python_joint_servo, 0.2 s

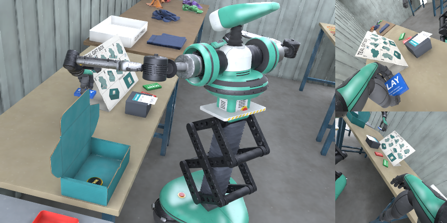R joints 78 85 -66 119 124 -59 -51, 422 -219 950, 4 17 -98, 26 95 17, 86, tips 15 -4 125, 21 97 126, 4 97 126, -12 98 121, -27 98 106. L joints 71 115 -73 68 145 -87 -93, 256 662 966, 3 -4 -100, -72 70 -5, 48, tips 15 -10 124, 21 -72 125, 4 -72 125, -12 -72 122, -27 -92 108. Torso joints 204. Base. Camera -1019 1175 1683, 69 -53 -50, -55 -83 12
right.servo_j([1.354, 1.490, -1.151, 2.072, 2.172, -1.033, -0.892])
right.gripper.move(0.086)
right.move_thumb(0.015, -0.004, 0.125)
right.move_index(0.021, 0.097, 0.126)
right.move_middle(0.004, 0.097, 0.126)
right.move_ring(-0.012, 0.098, 0.121)
right.move_little(-0.027, 0.098, 0.106)
left.servo_j([1.233, 2.008, -1.274, 1.183, 2.532, -1.521, -1.620])
left.gripper.move(0.048)
left.move_thumb(0.015, -0.010, 0.124)
left.move_index(0.021, -0.072, 0.125)
left.move_middle(0.004, -0.072, 0.125)
left.move_ring(-0.012, -0.072, 0.122)
left.move_little(-0.027, -0.092, 0.108)
torso.move(0.204)
base.move(0.000, 0.000, 0.000)

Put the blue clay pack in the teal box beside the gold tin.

right.servo_j([1.353, 1.488, -1.152, 2.070, 2.172, -1.033, -0.893])
right.gripper.move(0.087)
right.move_index(0.021, 0.098, 0.125)
right.move_middle(0.004, 0.097, 0.125)
right.move_ring(-0.012, 0.097, 0.122)
right.move_little(-0.027, 0.099, 0.105)
left.servo_j([1.232, 2.007, -1.272, 1.182, 2.531, -1.520, -1.619])
left.gripper.move(0.033)
left.move_thumb(0.015, -0.024, 0.123)
left.move_index(0.021, -0.065, 0.124)
left.move_middle(0.004, -0.069, 0.124)
left.move_ring(-0.012, -0.069, 0.121)
left.move_little(-0.027, -0.093, 0.108)
base.move(-0.018, -0.042, 0.033)
